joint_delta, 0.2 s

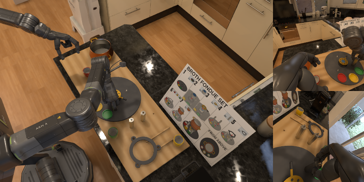R joints 92 6 -107 63 85 -111 155, 520 -117 101, 0 0 -100, -20 -98 1, 17, tips 16 30 124, 24 62 125, 6 62 125, -10 42 56, -22 42 51. L joints 105 68 -98 124 78 -48 74, 442 170 246, 0 -53 -85, -100 0 0, 66, tips 15 -7 125, 24 -87 126, 6 -87 125, -10 -40 66, -22 -39 59. Torso joints 387. Base. Camera 310 -640 1074, 30 45 -84, 84 -55 0

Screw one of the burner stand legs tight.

R507514496541479519469485t500504499i500498499m500498499r500500500l501499501 L500500500500500500500501t500500500i500500500m500500500r500500500l500500500 B500500500
